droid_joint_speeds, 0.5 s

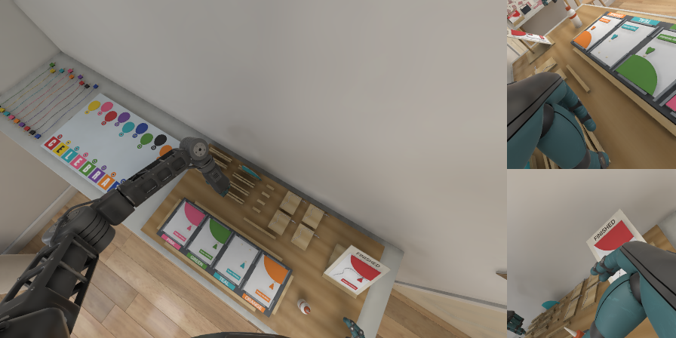R joints -37 55 -81 87 62 99 48, -23 -251 145, 63 76 -13, 77 -64 -1, 96, tips 16 -12 123, 24 106 124, 6 106 126, -10 40 66. L joints 37 31 -61 75 84 -83 -100, 423 149 86, -2 5 -100, 67 75 2, 19, tips 15 -21 125, 15 -67 126, 6 -43 74, -10 -40 66. Torso joints 676. Base. Head 3 69. Camera 216 2 874, 36 2 -93, 4 -100 0

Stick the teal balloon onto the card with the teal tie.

[0.00, 0.00, 0.00, 0.00, 0.00, 0.00, 0.00, 0.00, 0.000, 0.000, 0.000, 0.000, 0.000, 0.000, 0.000, 0.000, 0.000, 0.000, 0.000, 0.000, -0.20, 0.01, 0.20, 0.25, -0.35, 0.75, 1.36, 0.92, 0.000, -0.012, -0.002, 0.000, 0.003, -0.001, 0.000, 0.000, -0.003, -0.001, 0.000, -0.002, 0.000, 0.000, 0.000, 0.000, 0.00, 0.00]
